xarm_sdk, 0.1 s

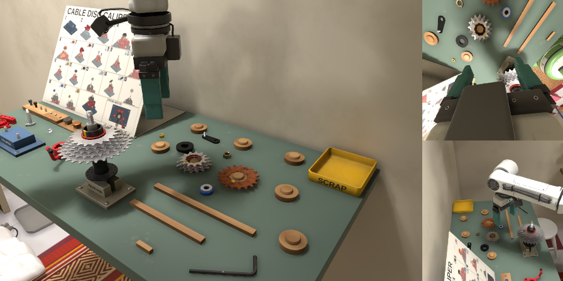R 695 166 161, -1 0 -100, -70 -71 1, 87. Base. Camera 363 -317 395, 60 63 -48, 71 -70 -2
arm.set_servo_cartesian([694.6, 166.2, 161.4, 179.7, 0.1, -44.8])
arm.set_gripper_position(790)
base.move(0.0, 0.0, 0.0)

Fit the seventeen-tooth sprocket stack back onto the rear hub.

arm.set_servo_cartesian([730.6, 154.0, 125.3, 179.9, -0.3, -51.8])
base.move(0.1, 0.0, 0.0)
